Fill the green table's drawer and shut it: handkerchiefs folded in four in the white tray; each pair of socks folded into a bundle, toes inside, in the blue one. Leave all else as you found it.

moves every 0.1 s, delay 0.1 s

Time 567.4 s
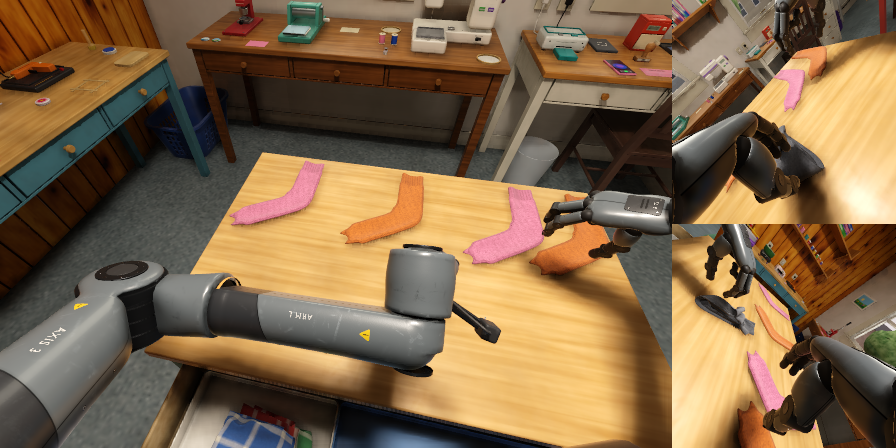C549 R607607342496597524419483556066t517506623i527588625m506588625r487541567e600608250 L543622319501600502448502415035t517478623i526427624m506427625r487460567e438586298 E493549

L500509498504501497500i500499500m500499500
L500509498504501497500
L500510498505501497500
L500510499505501497500
L500511499504501497500
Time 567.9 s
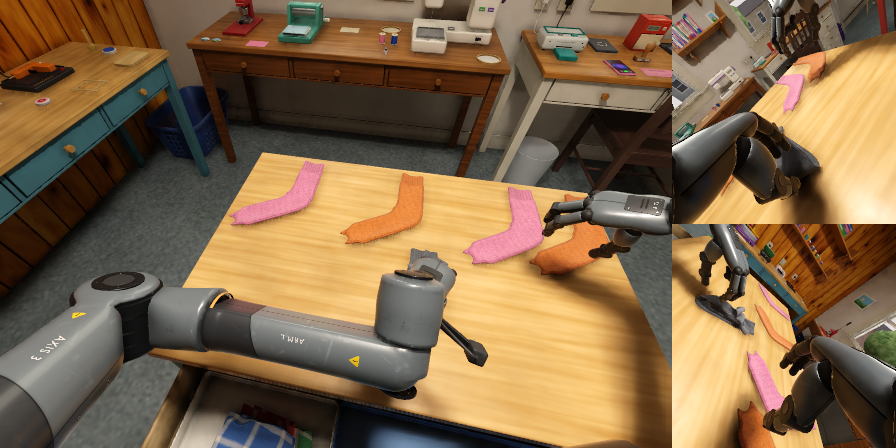C549 R607607342496597524419483556066t517506623i527588625m506588625r487541567e600608250 L543627319506599510446512416038t517481623i526426625m506426625r487460567e435589295 E493549

L500511499503501498500
L500511500e498501498
L500511501
L500510501
L500509500
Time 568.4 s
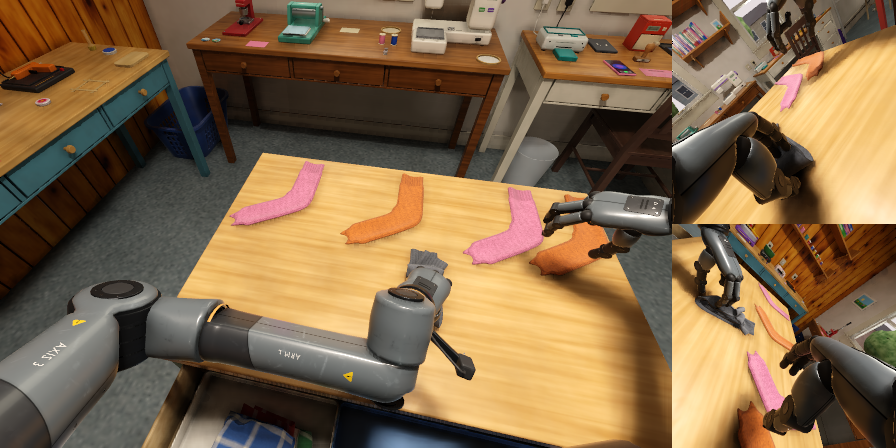C549 R607607342496597524419483556066t517506623i527588625m506588625r487541567e600608249 L543633319508599513446515417038t517481623i526426625m506426625r487460567e434591294 E493549

L500507500
L500505500
hold
hold
L501504503t500498501i500502500m500502500
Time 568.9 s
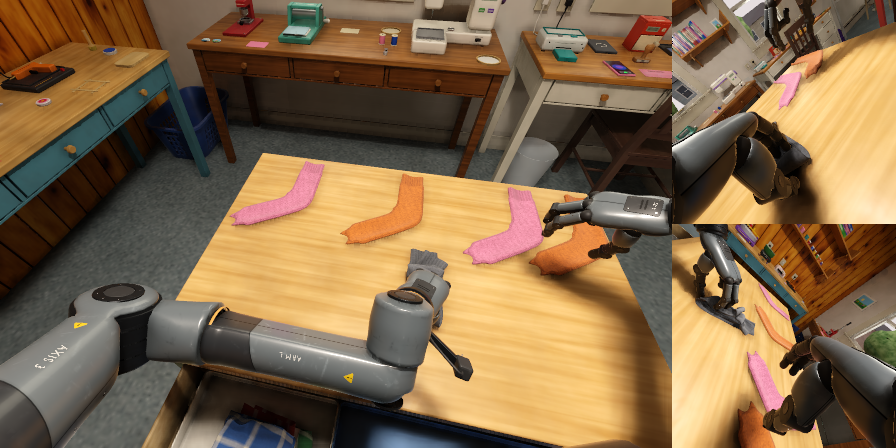C549 R607607342496597524419483556066t517506623i527588625m506588625r487541567e600608250 L544634319508599512446515417038t516480623i526426625m506426624r487460567e434591294 E493549

L502504504t500496500i500504500m500505500
L503503505i500504500
L502503505t501494500i500504500m500505500
L502502504t501495500i500504500m500505500
L502502504i500504500m500504500
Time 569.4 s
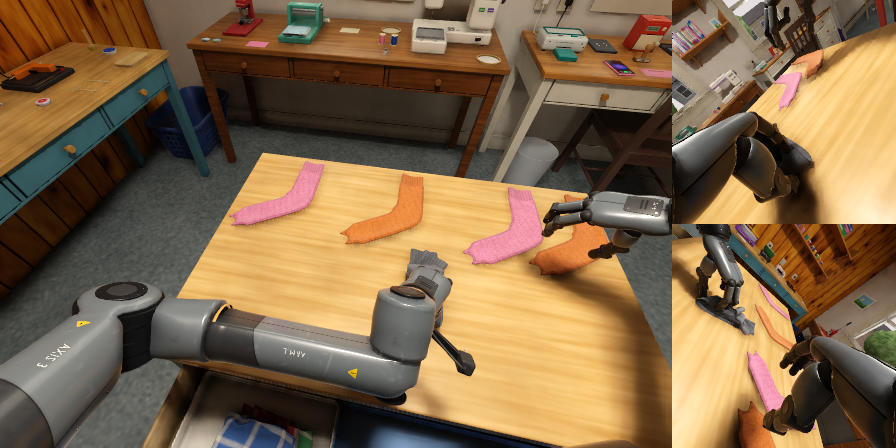C549 R607607342496597524419483556066t517506623i527588625m506588625r487541567e600608250 L545634320508599512446515417030t516478623i526431624m506433624r487460567e435591294 E493549

Lt500496500i500504500m500504500
L501501503t500496500i500504500m500504500
Lt500495500i500504500m500504501
L500501502t500495500i500504500m500504501
L500501501t500495500i500504500m500504500
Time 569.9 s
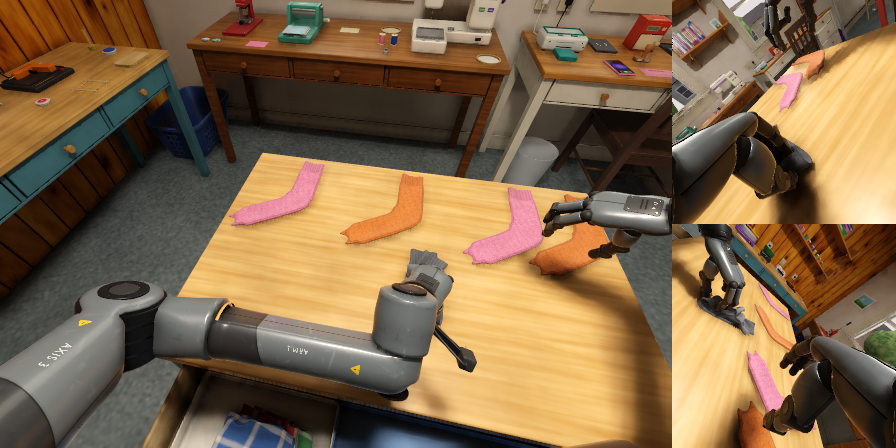C549 R607607342496597524419483556066t517506623i527588625m506588625r487541567e600608250 L545634322508599513446515417017t517472624i525438624m506440625r487460567e436591294 E493549

L500502501t500495500i500504500m500505500
Lt500495500i500504500m500505500
Lt500495500i500505500m500505500
Lt500495500i500505500m500505500
Lt500494500i499506500m500501500
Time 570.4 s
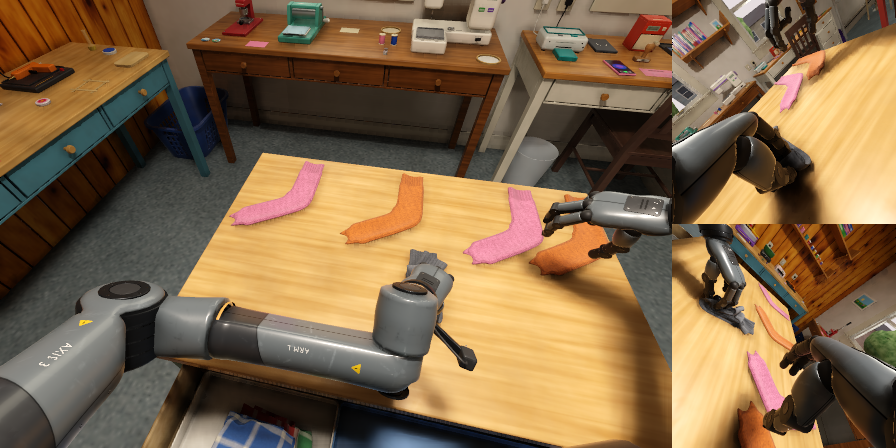C549 R607607342496597524419483556066t517506623i527588625m506588625r487541567e600608250 L546634322508599513446515417007t517467624i524443625m506444625r487460567e436591294 E493549

Lt500493499i499506499
Lt500492499i499507499
Lt501496499m500502499
Lt502487496i499508497m500506497r500500499
Lt503478492i499512495m500511495r500500497
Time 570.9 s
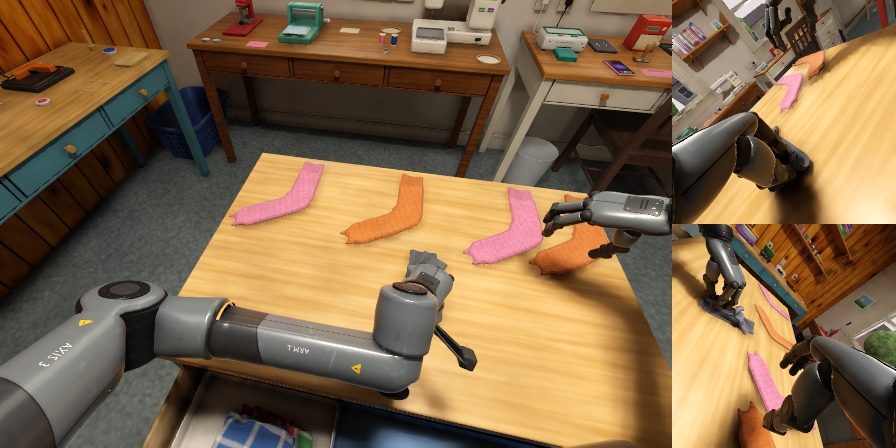C549 R607607342496597524419483556066t517506623i527588625m506588625r487541567e600608250 L546633322508599513446515417004t516465625i524446626m506444625r487460566e436591294 E493549

Lt504471489i499515494m500513494
Li499515494r500500497
Lr500500497
Lr500500497
Lr500500497
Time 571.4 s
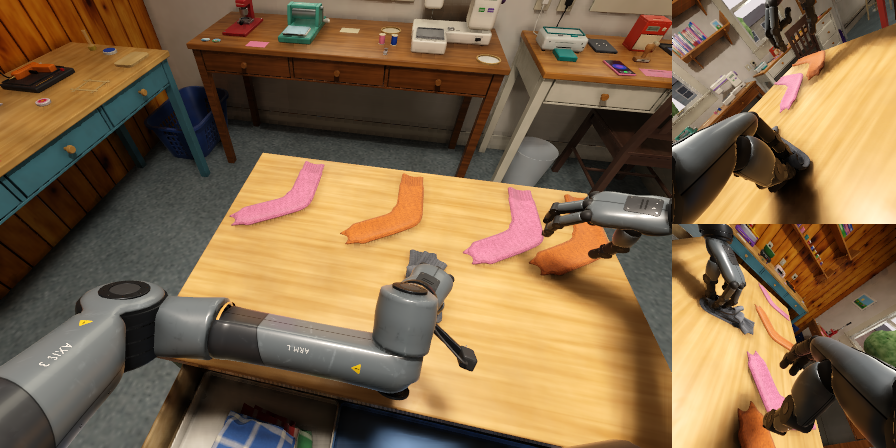C549 R607607342496597524419483556066t517506623i527588625m506588625r487541567e600608250 L546634322508599513446515417002t516464624i524445626m506446624r487460562e436591294 E493549

L499502501r500500497
L500499502497499501500
L500495504495498503500r500499498
L500492505495498504500i499516494r500499498
L501489506494498504500
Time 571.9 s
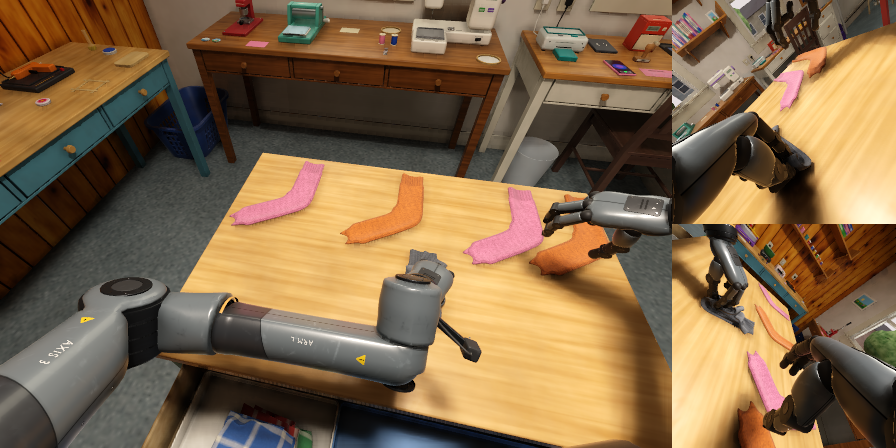C549 R607607342496597524419483556066t517506623i527588625m506588625r487541567e600608250 L545632323505599508447510416002t516464624i524445626m506446624r487459558e437590295 E493549

L501487506493498504500r500499499
L501486506493498504500e510489509
L501487506494498504500m500511494r500498499e510489508
L501488505494498504500e510490506
L501490504494498504500
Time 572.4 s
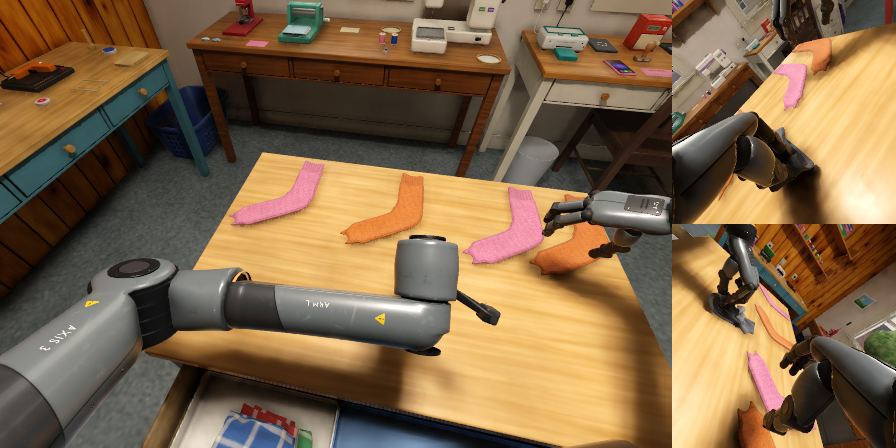C549 R607607342496597524419483556066t517506623i527588625m506588625r487541567e600608250 L546626325498600496450496414002t516464625i524446626m506447624r486457556e442585298 E493549

L500492503496498503500
L500495502498499501500
L500498501
hold
hold
L496500496500501501500
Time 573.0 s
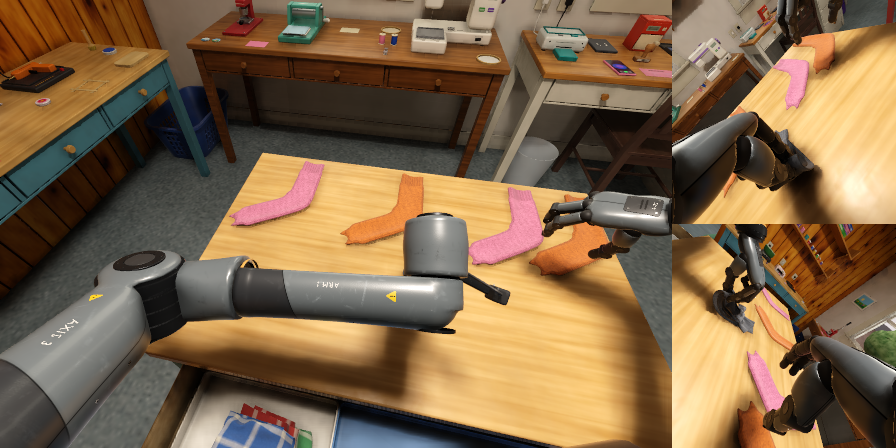C549 R607607342496597524419483556066t517506623i527588625m506588625r487541567e600608249 L546623326495599491452490413002t516464625i524446626m506447624r486457556e445583300 E493549

L492500493499502501500
L489500491499502501500
L487500489499502501500
L486500487498503501500
L485500487498504501500
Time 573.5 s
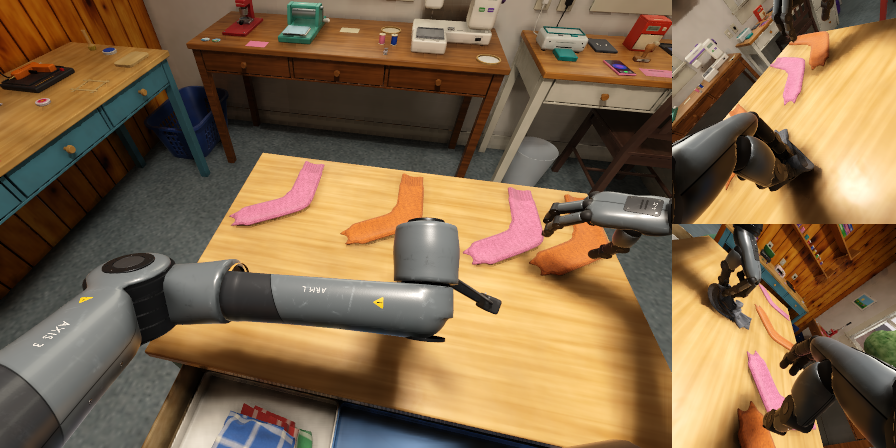C549 R607607342496597524419483556066t517506623i527588625m506588625r487541567e600608249 L541623322493599490449488415002t516464625i524446626m506447624r486457556e439584299 E493549

L485500486498503501500
L485500485498503501500
L485500486498503502500
L486500486497502502500
L487500487497502502500
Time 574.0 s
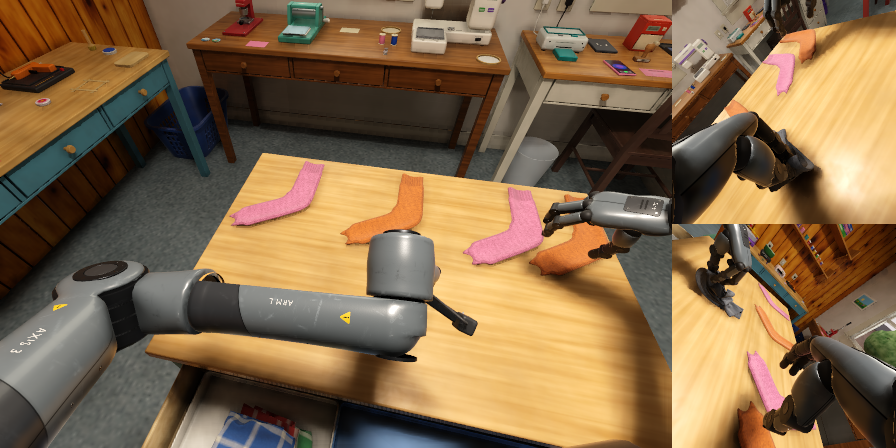C549 R607607342496597524419483556066t517506623i527588625m506588625r487541567e600608250 L533623315491599487445485418002t516464625i524446626m506447624r486457556e433585297 E493549

L488500488498502502500
L490500489498502502500
L492500491
L495500495499501501500
hold
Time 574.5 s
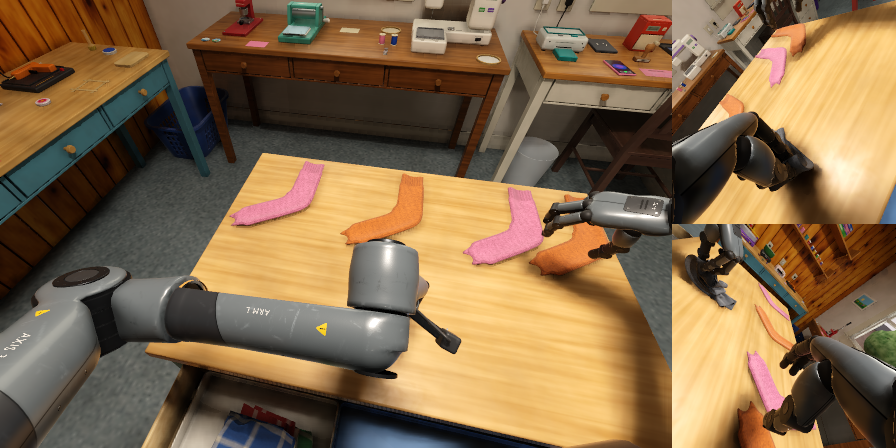C549 R607607342496597524419483556066t517506623i527588625m506588625r487541567e600608250 L527623309488598484443480421001t516464625i524446626m506447624r486457556e428585295 E493549

L500500501499500500500
hold
L500500500
hold
hold
L500498502499498501500
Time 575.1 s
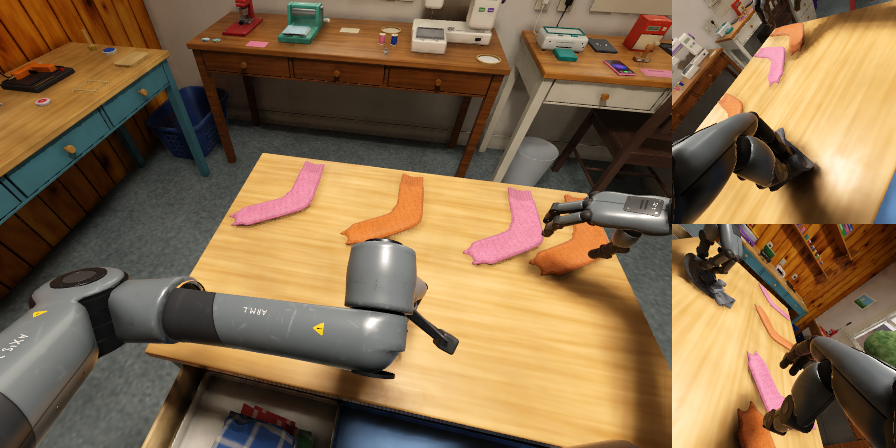C549 R607607342496597524419483556066t517506623i527588625m506588625r487541567e600608249 L527623309488598483442479421001t516464625i524446626m506447624r486457556e428585295 E493549

L500497505497497502500
L501496508496496502500
L501495509496495503500
L500495510496494503500
L500495510495494503500e509494506
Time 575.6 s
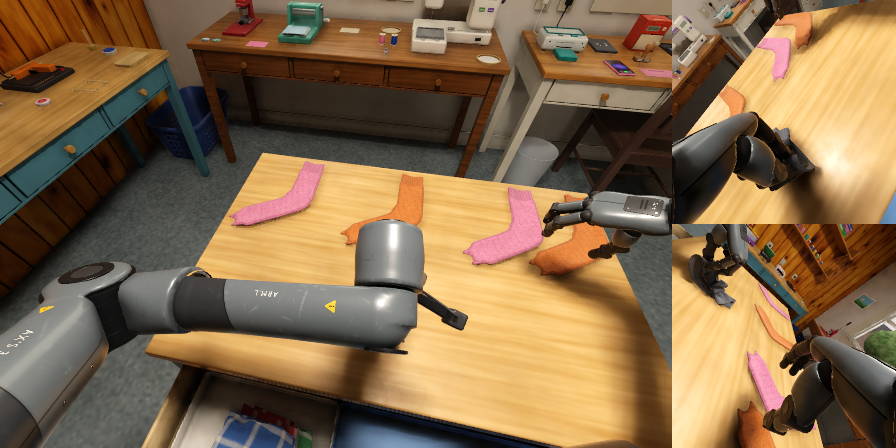C549 R607607342496597524419483556066t517506623i527588625m506588625r487541567e600608249 L527621312485596475450471418001t516464625i524446626m506447624r486457556e431584297 E493549

L501496510494494503500m500511495
L501497512494493504500
L501499512494492504500
L502500512494492503500t504471488
L502501512494492502500
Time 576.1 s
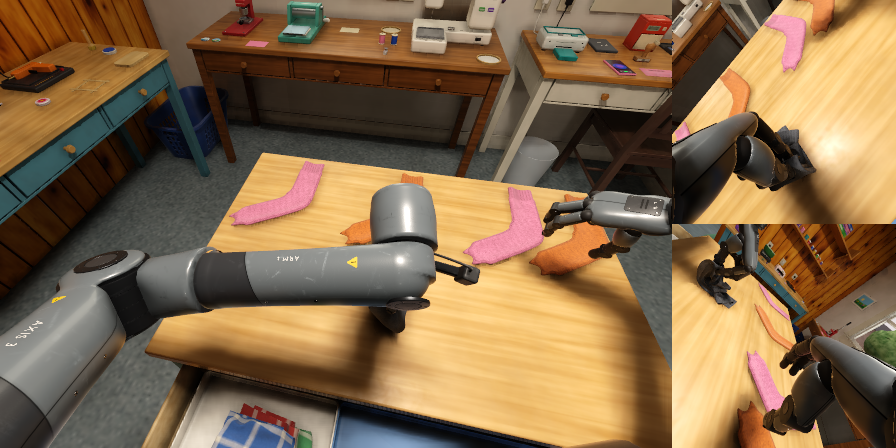C549 R607607342496597524419483556066t517506623i527588625m506588625r487541567e600608250 L528620318484591462464459416001t516465625i524447626m506447624r486457556e437582300 E493549

L501501513493492502500
L501502513493492502500
L501502513493492502500e508490506
L502503512494492503500e506483509
L501503512494493503500e506482509
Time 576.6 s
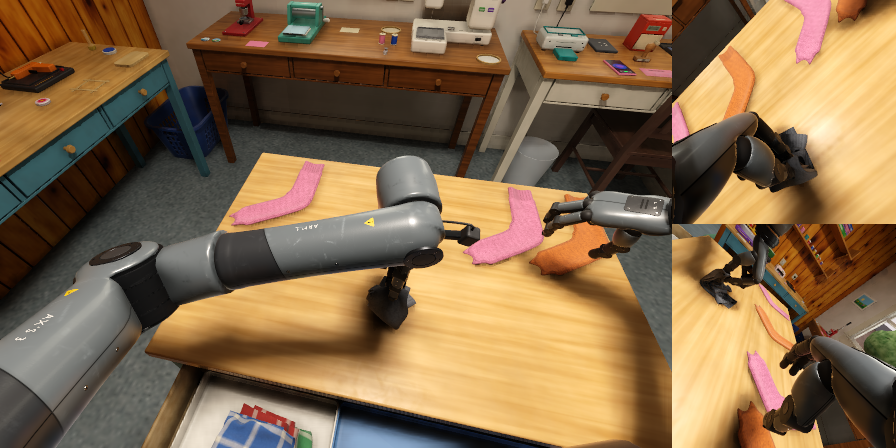C549 R607607342496597524419483556066t517506623i527588625m506588625r487541567e600608250 L529621324486585449478447418001t515464625i524447626m506447624r486457556e442578302 E493549

L501504512493493502500e506483508
L501505512493493501500i499515494e505483507
L501506511494493500500e506488505
L501506510494493500500e507493503
L501506509494494501500e508497501
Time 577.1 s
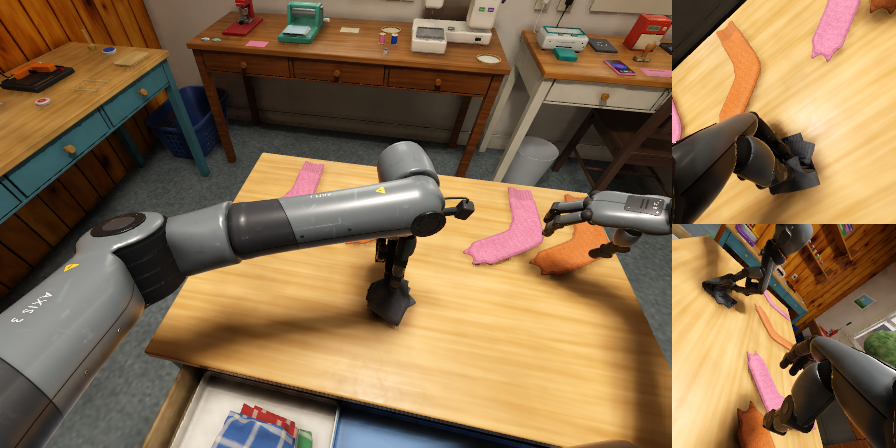C549 R607607342496597524419483556066t517506623i527588625m506588625r487541567e600608250 L529623330492577437490436424001t515465625i524447626m506447624r486457556e445571305 E493549

L501506509495495501500e509500500
L502506508496495500500e509501500
L501505506497496500500
L500503503498498500500
hold
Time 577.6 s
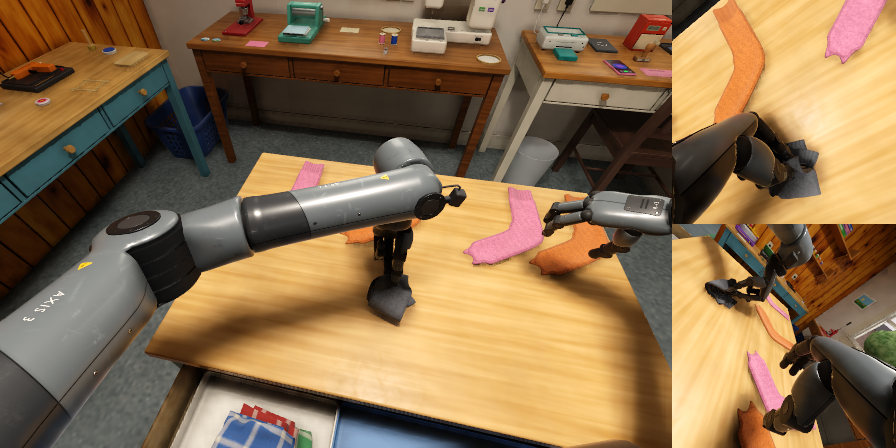C549 R607607342496597524419483556066t517506623i527588625m506588625r487541567e600608250 L530626333496572431496431428001t515465625i524447626m506447624r486457556e449571305 E493549

hold
hold
L500501501
L501503503499501500500
L502504503499502500500
L502504503499503500500
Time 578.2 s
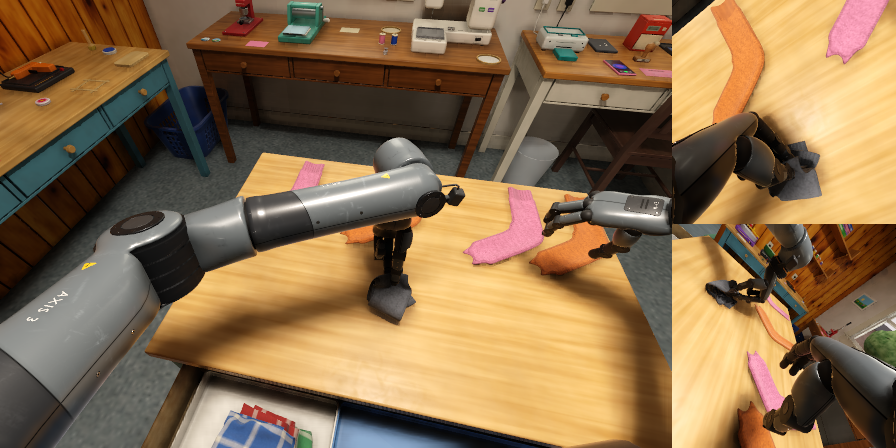C549 R607607342496597524419483556066t517506623i527588625m506588625r487541567e600608250 L530627334495571430495430429001t515465625i524447626m506447624r486457556e451571305 E493549

L502504503499503500500
L502503504498503500500
L502503504
L502503502499502500500
L501502501
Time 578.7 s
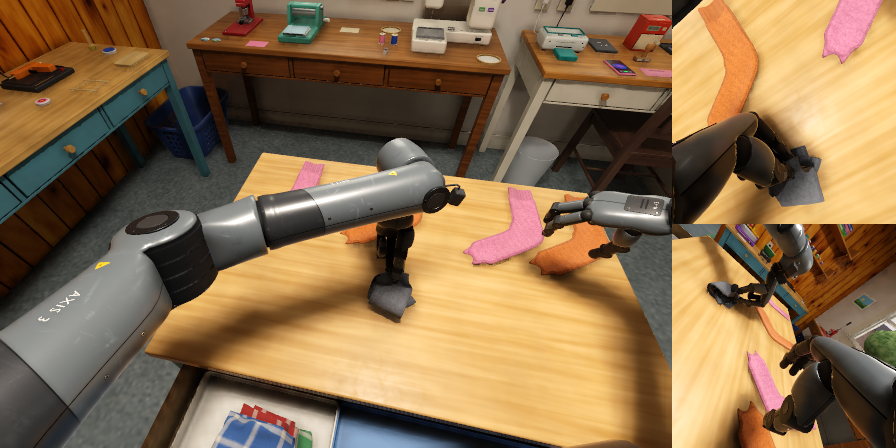C549 R607607342496597524419483556066t517506623i527588625m506588625r487541567e600608249 L531629335492569428492428431001t515465625i524447626m506447624r486457556e454571305 E493549

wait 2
Lt505472489
L500499501t504481493i499507497m500504497r500501503
L500498502t502498497i501493499m500492499r500501505
L500497502t502510499i501485500m500484500r500503507
L501497503t501513499i502483500m500484500r500501506
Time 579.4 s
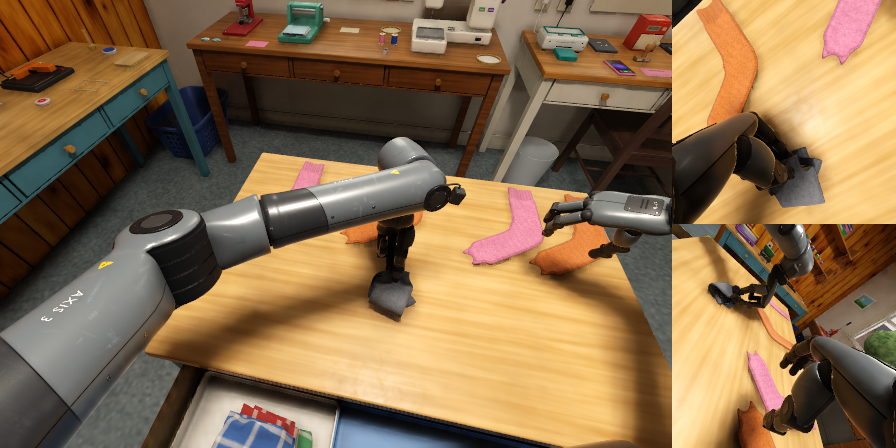C549 R607607342496597524419483556066t517506623i527588625m506588625r487541567e600608250 L532629336491569428491428431005t516464623i524443625m506443624r487458560e455570305 E493549

L502498504t501514500i501487499m500488501r500501505
L502498505t500506500i501495499m500496500r500501504
L502497506
L502496507i500501500m500501500
L502495508
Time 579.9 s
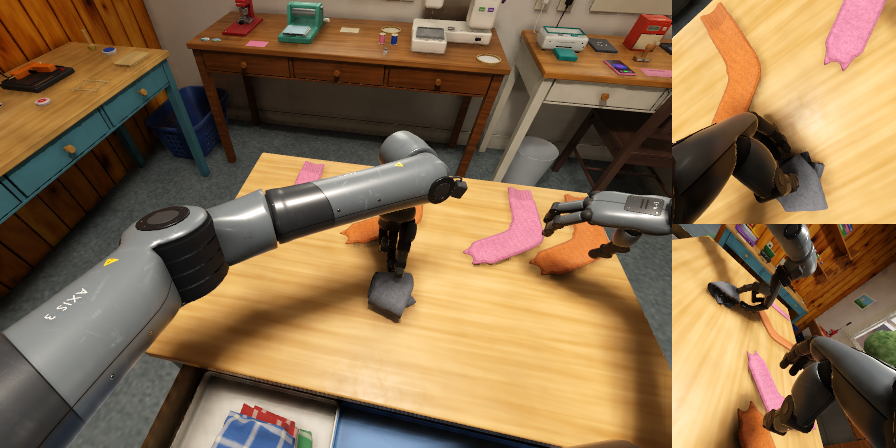C549 R607607342496597524419483556066t517506623i527588625m506588625r487541567e600608250 L533627339491569428491428431032t517477623i526429624m506429624r487460567e458568305 E493549

L502494507t500499500
L502492506501500500500
L500489505503502500500
L499487505506503499500
L497485504508504499500
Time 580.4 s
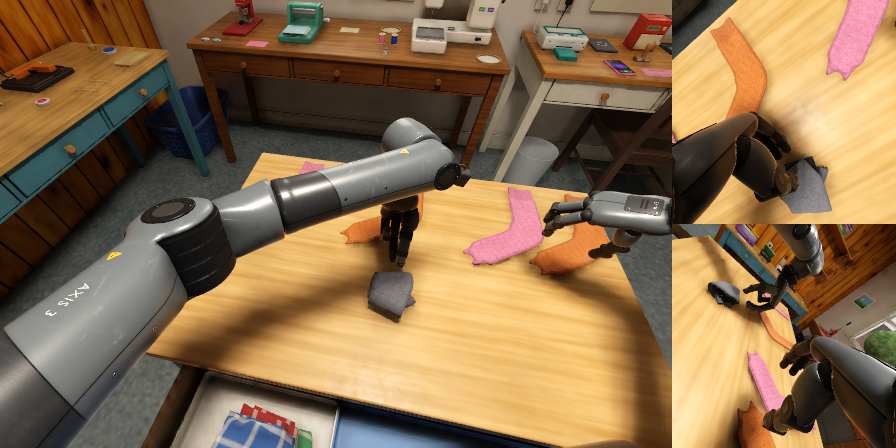C549 R607607342496597524419483556066t517506623i527588625m506588625r487541567e600608249 L533622343490572432489431428030t517476623i526430624m506430624r487460567e459566306 E493549

L496484504509505498500
L494486502509507497500
L492489500508509497500
L489490499508510497500
L487491499508511496500
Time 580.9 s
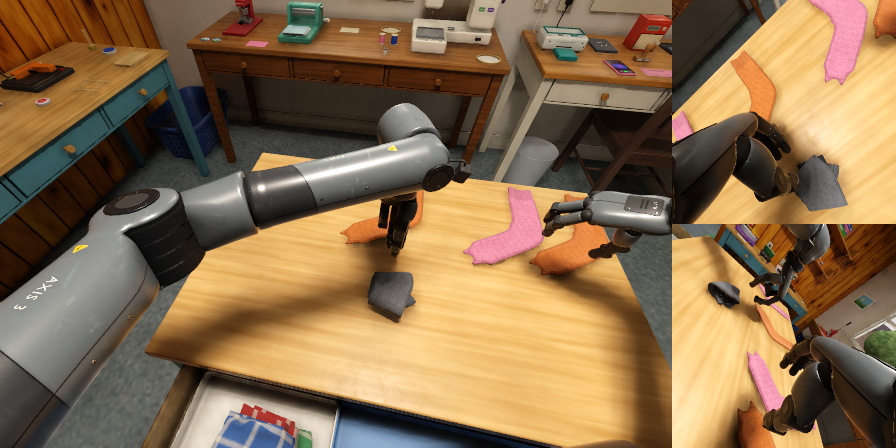C549 R607607342496597524419483556066t517506623i527588625m506588625r487541567e600608250 L529616344485583446476445420030t517476623i526430624m506430624r487460567e449564307 E493549

L484492499508512496500e473497501
L482492500508512496500
L479492500508511496500
L478494499507511496500
L476495499507511497500
